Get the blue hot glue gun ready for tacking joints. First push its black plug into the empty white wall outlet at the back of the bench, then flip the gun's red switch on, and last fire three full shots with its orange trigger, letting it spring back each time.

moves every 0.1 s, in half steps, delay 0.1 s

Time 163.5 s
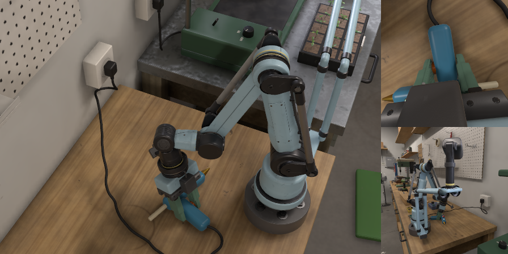C550 R505789429524594476431500428041

hold
R500500500500500500513
hold
hold
hold
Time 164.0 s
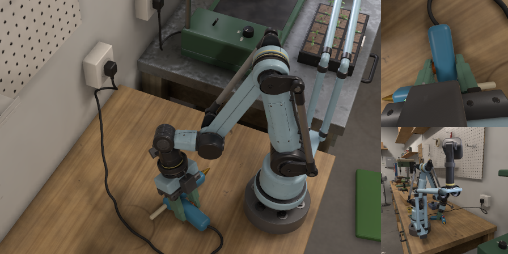C550 R505789429525594476431500428040

hold
hold
R500500500500500500475
hold
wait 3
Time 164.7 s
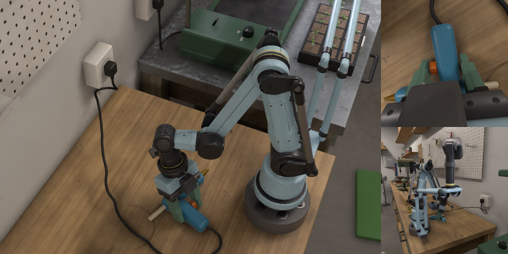C550 R505789429525594476431500428053

hold
R500500500499500502524
hold
hold
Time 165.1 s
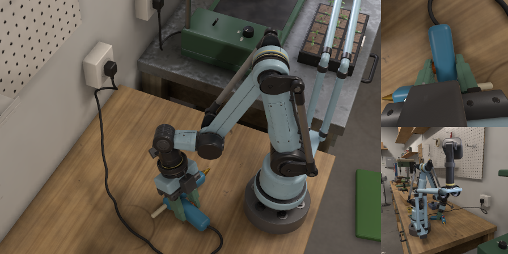C550 R505789429525594476431500428040

hold
hold
hold
hold
hold
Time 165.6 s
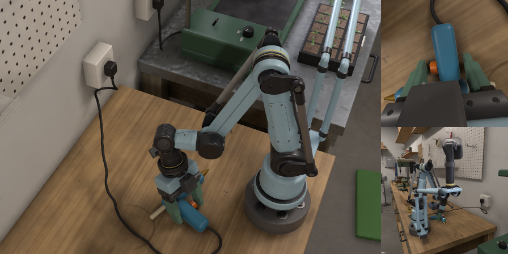C550 R505789429524594476431499428064

R497490503
R493476505500500500504
R490450510
R488428511500500500525
R488406511
